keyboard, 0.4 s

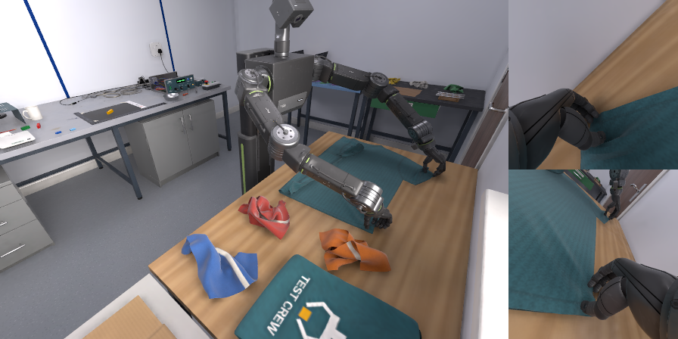R 387 619 595, 0 100 0, 88 0 47, 24, tips 13 22 104, 18 58 105, 3 58 105, -10 59 102, -24 60 92. L 779 618 906, 0 100 0, -77 0 64, 24, tips 12 -22 104, 18 -58 106, 3 -58 105, -11 -58 103, -23 -59 92. Base. Camera 1412, -1 54 84, 100 3 0

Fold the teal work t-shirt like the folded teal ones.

R> d2 x24 thumb 5 42 -22 index -1 -22 -9 middle 0 -12 -5 ring 0 -4 0 little 0 -5 0 L> a3 f1 w2 x24 thumb 6 -41 -23 index -1 22 -10 middle 1 12 -6 ring 0 4 0 little 0 4 0
